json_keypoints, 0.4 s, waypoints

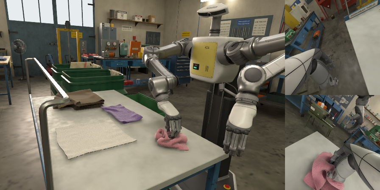R 525 314 847, 0 0 -100, -16 99 0, 20, tips 15 31 134, 26 66 135, 7 68 135, -11 70 132. L 474 590 921, -14 -10 -98, -81 -55 17, 31, tips 15 -27 134, 25 -74 136, 7 -75 136, -11 -75 132. Base. Camera 977 976 1236, -40 -88 -26, -92 40 4
{"right": {"points": [524.3, 313.1, 967.0, 528.0, 294.0, 847.0, 521.7, 333.4, 847.1], "thumb": [15.3, 31.1, 134.4], "index": [25.7, 66.2, 135.1], "middle": [7.1, 68.0, 135.3], "ring": [-11.1, 69.9, 131.6]}, "left": {"points": [491.0, 602.4, 1039.6, 452.9, 576.1, 926.0, 494.7, 604.6, 917.0], "thumb": [14.7, -27.0, 134.4], "index": [24.7, -74.1, 135.8], "middle": [6.8, -75.0, 135.6], "ring": [-11.2, -75.4, 131.5]}, "base": [0.0, 0.0, 0.000]}

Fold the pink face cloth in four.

{"right": {"points": [524.4, 313.0, 982.7, 529.5, 284.6, 862.7, 520.1, 342.3, 862.8], "thumb": [14.3, 23.1, 134.5], "index": [24.7, 78.3, 135.0], "middle": [6.4, 77.4, 135.3], "ring": [-11.3, 79.1, 131.1]}, "left": {"points": [490.9, 602.3, 1039.4, 453.0, 576.2, 925.7, 494.5, 604.4, 916.8], "thumb": [14.6, -26.9, 134.4], "index": [24.7, -74.3, 135.9], "middle": [6.8, -74.3, 135.8], "ring": [-11.1, -75.4, 131.5]}, "base": [0.0, -0.1, 0.000]}
